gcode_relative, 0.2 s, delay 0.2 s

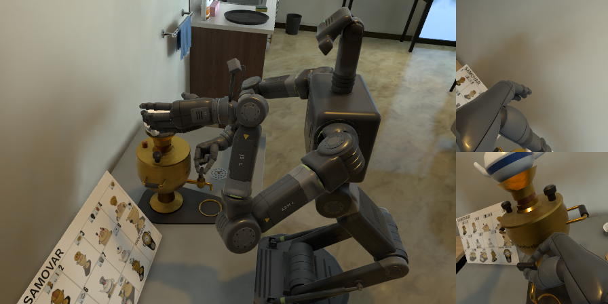R 425 85 179, 6 85 -52, 100 -7 0, 0, tips 15 37 124, 16 59 126, 7 45 63, -10 43 56, -22 42 51. L 491 243 515, 73 -64 -24, -66 -75 -1, 96, tips 15 12 123, 21 -106 124, 4 -106 125, -13 -107 122, -28 -104 102. Base. Camera 274 960 921, 6 -80 -60, -99 -12 6

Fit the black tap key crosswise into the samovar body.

T1 G91 G1 X0.0 Y0.0 Z-1.7
